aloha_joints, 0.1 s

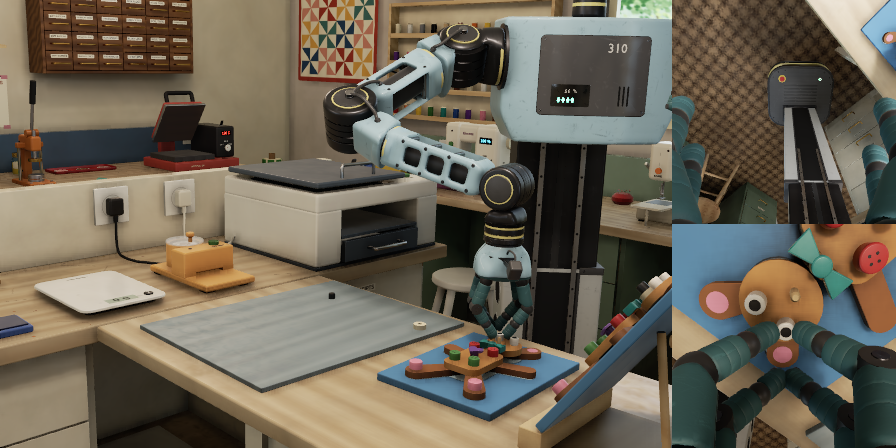R joints 55 52 -84 109 -118 77 -34, 402 -195 49, 0 0 -100, 6 -100 0, 7, tips 18 -10 131, 19 13 131, -19 7 130, -19 -5 130. L joints 110 39 -83 110 -69 103 -16, 396 112 400, 0 0 -100, 0 -100 0, 112, tips 19 66 131, 19 -66 131, -19 -66 131, -19 66 131. Torso joints 853. Base. Camera 1587 -414 455, -98 -3 -21, -3 100 2
[1.915, 0.685, -1.443, 1.912, -1.196, 1.797, -0.282, 1.00, 0.019, 0.066, 0.131, 0.019, -0.066, 0.131, -0.019, -0.066, 0.131, -0.019, 0.066, 0.131, 0.952, 0.901, -1.459, 1.898, -2.056, 1.344, -0.600, 0.06, 0.018, -0.010, 0.131, 0.019, 0.013, 0.131, -0.019, 0.007, 0.130, -0.019, -0.005, 0.130, 0.853, 0.000, 0.000, 0.000]

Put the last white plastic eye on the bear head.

[1.915, 0.685, -1.443, 1.911, -1.196, 1.797, -0.283, 1.00, 0.019, 0.066, 0.131, 0.019, -0.066, 0.131, -0.019, -0.066, 0.131, -0.019, 0.066, 0.131, 0.951, 0.900, -1.459, 1.895, -2.057, 1.342, -0.600, 0.06, 0.018, -0.012, 0.131, 0.019, 0.013, 0.131, -0.019, 0.008, 0.130, -0.019, -0.006, 0.130, 0.853, 0.000, 0.000, 0.000]
